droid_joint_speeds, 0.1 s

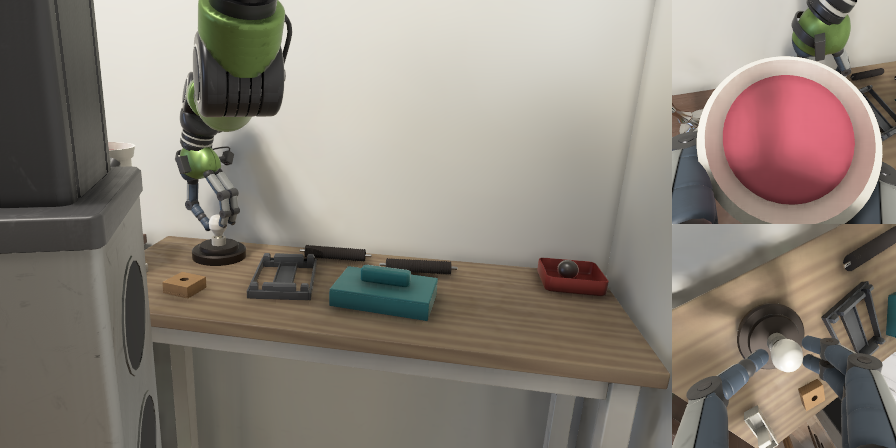R joints -9 24 65 13 -73 140, 597 -147 73, -24 -25 -94, -64 -68 35, 36, tips 0 -26 145, 12 28 147, -12 27 147. L joints -5 -2 102 58 -91 43, 527 27 173, 55 -48 -69, -65 -76 1, 81, tips 0 50 145, 12 -46 147, -12 -50 146. Torso joints 799. Base. Camera -416 -183 369, 94 -19 -29, -19 -98 2

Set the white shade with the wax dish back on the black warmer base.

[-0.03, -0.06, 0.09, 0.26, -0.67, -1.92, 0.70, 0.000, 0.000, 0.000, 0.000, 0.000, 0.000, 0.000, 0.000, 0.000, 0.00, 0.01, -0.01, 0.00, 0.00, 0.00, 0.47, 0.000, 0.000, 0.000, 0.000, 0.000, 0.000, 0.000, 0.000, 0.000, 0.000, 0.000, 0.000, 0.00]
